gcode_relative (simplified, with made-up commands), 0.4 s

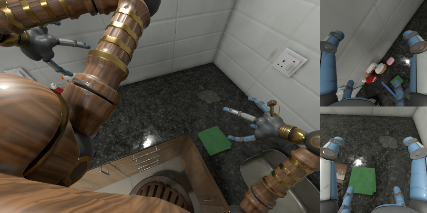R 574 -207 1084, 51 57 -65, 22 -81 -54, 195, tips 0 -110 179, 110 0 179, 0 110 179, -110 0 178. L 432 658 1327, 70 29 -66, 45 -89 9, 195, tips 0 110 179, 110 0 179, 0 -110 179, -110 0 179. Camera 102 30 1653, 53 24 -81, 41 -91 0

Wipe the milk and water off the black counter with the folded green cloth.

T1 G91 G1 X0.2 Y0.2 Z-1.2
